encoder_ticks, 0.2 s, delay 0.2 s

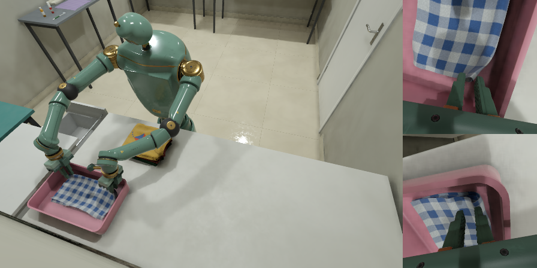R joints 92 23 -92 49 112 -77 -47, 698 -199 47, 22 16 -96, -97 -6 -24, 17. L joints 81 6 -64 49 85 -94 -21, 680 63 50, 24 -12 -96, -97 -6 -24, 17. Torso joints 262. Base. Camera 895 631 964, -57 -26 -78, -37 93 -3
3099,2305,1001,2605,3321,1176,1510,17,2970,2111,1320,2609,3010,978,1807,17,262,0,0,2048

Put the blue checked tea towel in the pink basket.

3115,2319,1003,2634,3340,1138,1539,17,2977,2123,1327,2642,3041,932,1846,17,262,0,0,2048
